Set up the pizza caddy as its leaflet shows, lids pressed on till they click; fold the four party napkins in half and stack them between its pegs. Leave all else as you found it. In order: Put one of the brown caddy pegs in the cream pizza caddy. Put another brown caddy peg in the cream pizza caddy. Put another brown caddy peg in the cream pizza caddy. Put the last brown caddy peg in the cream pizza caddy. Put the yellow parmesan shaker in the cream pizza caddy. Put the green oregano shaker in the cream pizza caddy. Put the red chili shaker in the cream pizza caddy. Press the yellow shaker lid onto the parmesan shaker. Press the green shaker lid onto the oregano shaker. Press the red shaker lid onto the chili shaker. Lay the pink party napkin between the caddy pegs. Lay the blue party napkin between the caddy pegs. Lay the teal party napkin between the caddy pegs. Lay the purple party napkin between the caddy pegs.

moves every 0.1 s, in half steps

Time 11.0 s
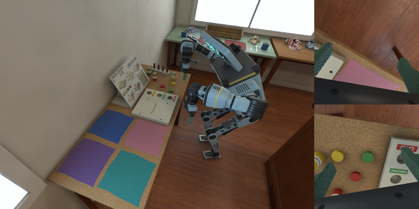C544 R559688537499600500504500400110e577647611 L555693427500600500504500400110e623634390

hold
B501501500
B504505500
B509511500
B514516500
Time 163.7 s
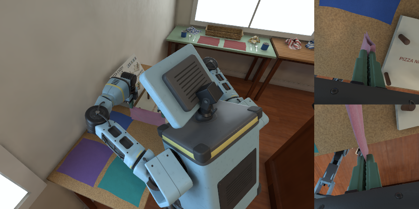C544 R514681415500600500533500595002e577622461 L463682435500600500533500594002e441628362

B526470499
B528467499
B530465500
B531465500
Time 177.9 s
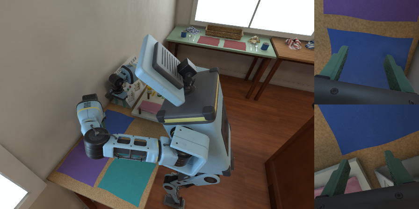C544 R438701457501600499411501545058e499645505 L414701408501600500410501544061e444637337

R459502538501480502500 L496502528501482502500
R470502527501486502500 L497502520501486502500e501496522
R482502516501490502500 L498502511500490500500
R492500509
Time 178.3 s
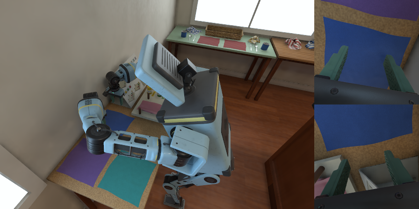C544 R432701462500600500406500535058e498645504 L413701412500600500406500535061e444637342

hold
R500500500
hold
R500502500
R500508500 L500508500
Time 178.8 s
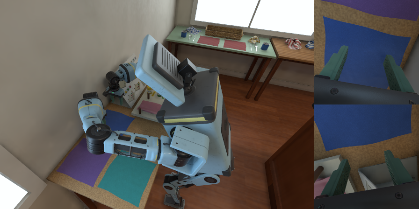C544 R432702463500600500406500535058e498645504 L413701412500600500406500535061e444637342

R500518500 L498520501
R500534497e498508497 L498536501
R500548497500502500500 L498548501500502500500
R499562498 L498564501
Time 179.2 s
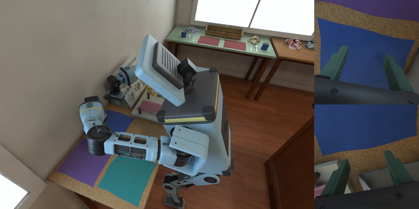C544 R432708462500600500407500536058e498648503 L413708412500600500407500536061e444641343

R500574497500502500500 L497578500500502500500
R500574497 L496578501e502536509
R500568497500502500500 L498570501501502502500
R500554497 L500554503
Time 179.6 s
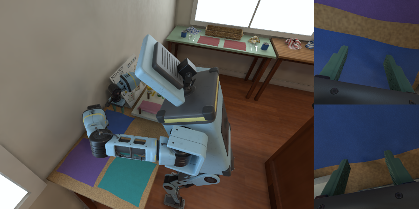C544 R432726461500600500407500538058e497656501 L412727412500600500407500538061e444650345

R500540500 L500540500
R501528502 L500528500
R500520500 L500522500
R500516500 L498516501
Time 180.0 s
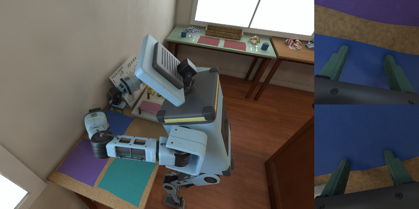C544 R432732461500600500407500538058e497660500 L412733412500600500407500537061e444654346

R500514500 L500514500
hold
L500506500499502498497
hold
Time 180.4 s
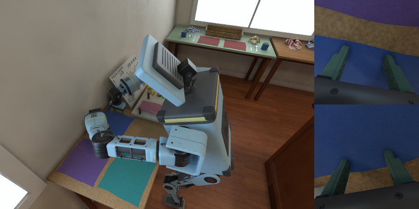C544 R432732461500600500407500538058e497660500 L412733412500600500407500538058e445655347

L502506499500500500500
hold
hold
R500506500500500500497 L500506500500500500497
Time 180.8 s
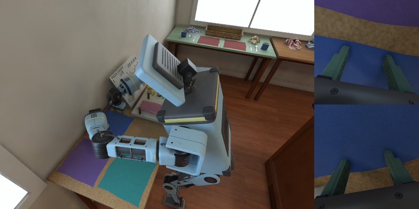C544 R432732461500600500407500538058e497660500 L412733412500600500407500538055e444655347

hold
hold
hold
R500506500500500500495 L500504500500500500496
hold
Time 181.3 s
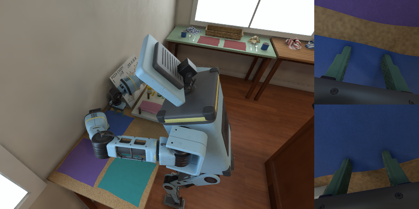C544 R432732461500600500407500538051e497660500 L412733412500600500407500538051e445655347

hold
R500506500500500500495 L500504500500500500496
hold
L498504501500500500497
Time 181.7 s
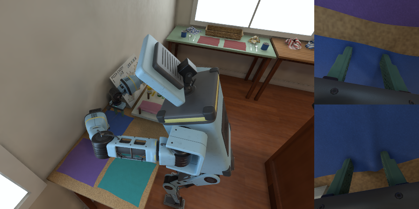C544 R432732461500600500407500538047e497660500 L412733412500600500407500538048e444655347

hold
hold
R498504501500500500496 L500504500500500500497
hold
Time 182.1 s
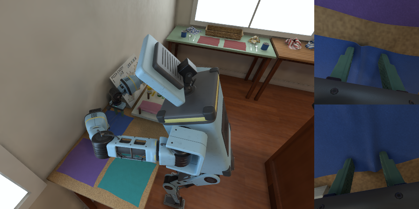C544 R432732461500600500407500538043e497660500 L412733412500600500407500538042e444655347

R500504500500500500497
R500504500500500500495 L500504500500500500496
hold
R500504500500500500495 L498504501500500500495
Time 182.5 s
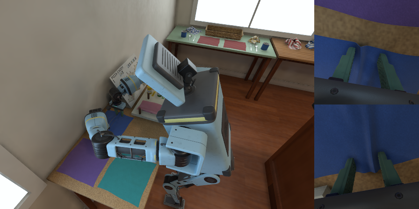C544 R432732461500600500407500538038e497660500 L412733412500600500407500537039e444655347

hold
hold
R500504500500500500496 L500504500500502500496
hold
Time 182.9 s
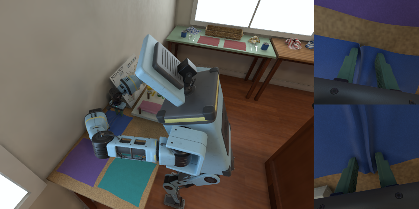C544 R432732461500600500407500538030e497660500 L412733412500600500407500538030e445655347

hold
R498504501500500500496 L499504498500500500496
hold
hold
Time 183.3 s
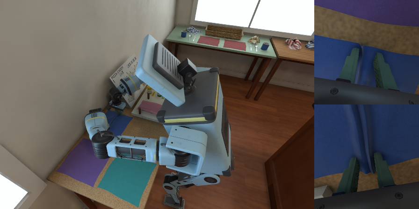C544 R432732461500600500407500538026e497660500 L412733412500600500408500538026e444655347

R500504500500500500495 L500504500500500500495
hold
hold
R500504500500500500495 L499504498500500500495
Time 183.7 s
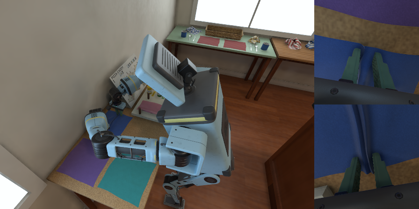C544 R432732461500600500407500538021e497660500 L412733412500600500407500538022e444655347

hold
R500504500500500500496 L498504501500500500496
hold
hold
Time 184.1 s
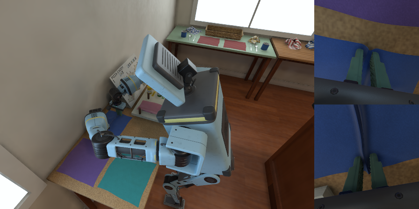C544 R432732461500600500407500538013e497660500 L412733412500600500407500538014e445655347

R498504501500500500496 L498502501500500500496
hold
R500504500500500500497 L498502501500500500497
hold
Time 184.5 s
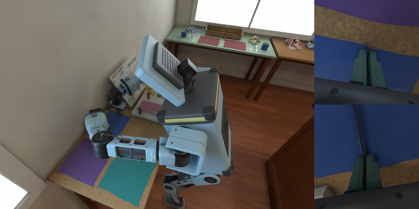C544 R432732461500600500407500538003e497660500 L412733412500600500407500538003e445655347

R501504502500500500504 L500502500500500500504
R500504503500500500495 L499502498500500500495
hold
hold
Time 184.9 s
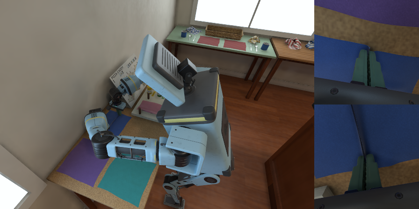C544 R432732461500600500407500538002e497660500 L412733412500600500407500538002e444655347

hold
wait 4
R500496500 L500496500
R500490500 L500488500
R500478500 L498476501
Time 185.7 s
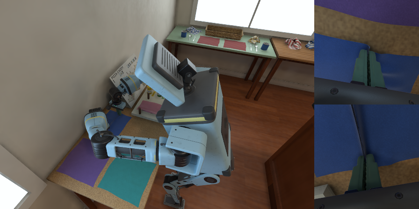C544 R432731461500600500407500538002e497660500 L412732412500600500407500538002e444654347

R500466500 L501468502e498476497
R500454500 L501458502e498472497
R500448500 L500448500e498470494
R499440498 L500438500e498466491
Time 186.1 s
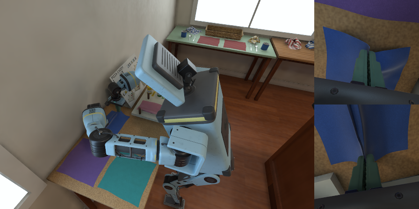C544 R432720461500600500407500538002e497655502 L412721413500600500407500538002e444649345

R500436497 L502436499e498468494
R499432498 L500432500e501464492
R500432500 L500432500e501466494
R505434496499504498500 L500434497499504498500e502468493
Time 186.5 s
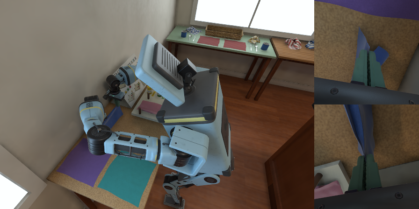C544 R432707461499600500407499538002e497648503 L412708413500600500407500538002e444641344

R512438489499506498500 L502436493499508498500e503466490
R523444478500512500500 L504442489500512500500
R538454467502518499500 L507458485500516500500
R540458463502520499500 L509460481500520500500
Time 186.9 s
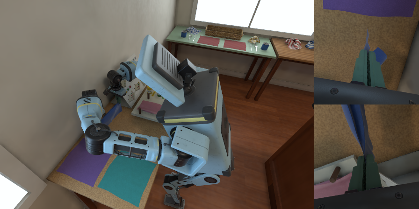C544 R437695457500600500411500546002e498642504 L413696410500600500411500546002e444635340

R539462461499522498500 L509458478500524500500
R540466460499522498500e507474502 L509464481500522500500
R542468459500522500500 L507472482499520498500
R543476454500522500500 L508478484499520498500
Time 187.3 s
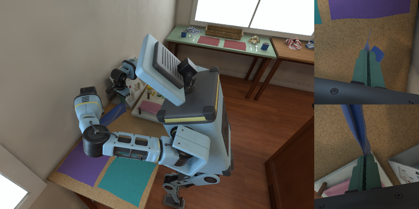C544 R448686447499600500421499562002e499636504 L415687406500600500421500562002e445630335

R544488452499524498500 L511486482500522500500
R543488451499524498500 L513488483500524500500
R543490451500524500500 L513492483500526500500
R543492451500526500500 L513492483500526500500
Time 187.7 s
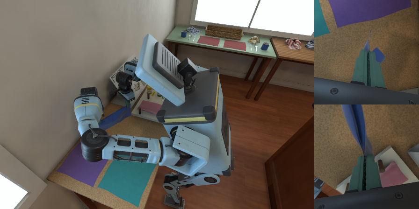C544 R456684438500600500432500573002e498634502 L418685402500600500432500574002e445630331

R542492449499526498500 L515490484500524500500
R542490449499524498500 L517490485499524498500
R541490448500524500500e488478474 L517492485499524498500e501492482
R541492448500524500500 L517492485500524500500e503492480
